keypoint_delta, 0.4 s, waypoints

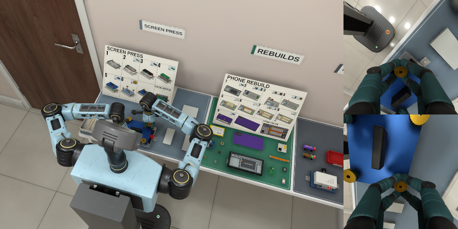R -74 1348 807, 0 100 0, 5 0 100, 0, tips 19 -4 130, 19 7 130, -19 5 130, -19 -6 130. L -218 1347 741, 0 100 0, -42 0 91, 0, tips 19 6 131, 19 -8 132, -19 -16 131, -19 8 132. Base. Camera 1399, 3 84 54, 100 -3 0

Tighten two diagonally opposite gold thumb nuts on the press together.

R500499499482500511516500490t500512494i500482490m500484491r500516491 L501500500518500499478500502t500486493i500522488m500520491r500482489 B500500500
